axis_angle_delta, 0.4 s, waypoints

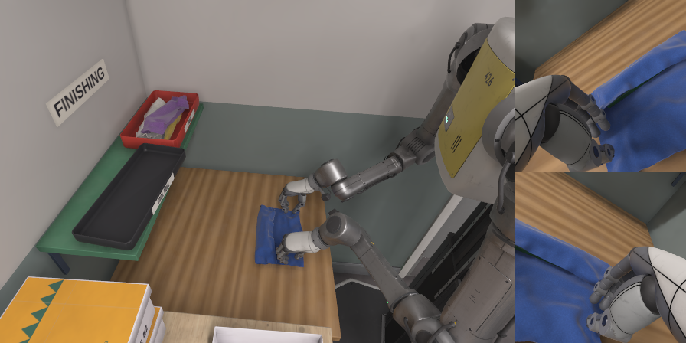R 456 -109 36, 3 8 -100, 100 7 4, 13, tips 16 36 134, 25 65 135, 7 65 135, -11 66 131. L 402 84 37, 5 -5 -100, -97 -23 -4, 18, tips 16 -34 134, 25 -68 135, 6 -68 135, -11 -68 131. Base. Camera 363 647 885, 22 -71 -66, -94 -33 4

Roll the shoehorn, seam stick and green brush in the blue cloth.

right position: 0.0 0.0 -0.7; rotation: -0.13 0.84 0.52 1.0; gripper: 3.0; thumb: -0.2 -1.0 0.0; index: 0.0 0.9 0.0; middle: 0.0 1.0 0.0; ring: 0.0 0.9 0.0
left position: 0.0 0.0 -0.7; rotation: -0.51 0.86 -0.01 1.1; gripper: 3.7; thumb: -0.2 1.1 0.0; index: 0.0 -1.0 0.0; middle: 0.0 -1.1 0.0; ring: 0.0 -1.1 0.0
base: 0.0 0.0 0.0
